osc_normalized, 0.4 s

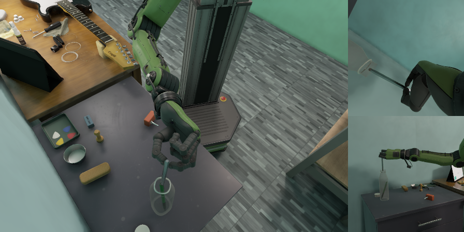R 631 -432 313, 77 -63 5, 63 77 6, 0, tips 17 35 107, 19 55 108, 7 44 67, -10 41 60. Camera 782 -480 710, -55 19 -82, 25 97 6

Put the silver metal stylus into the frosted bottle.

[0.016, -0.030, -0.311, 0.045, 0.003, -0.004, 1.00, 0.000, 0.000, 0.000, 0.000, 0.000, 0.000, 0.000, 0.000, 0.000, 0.000, 0.000, 0.000]
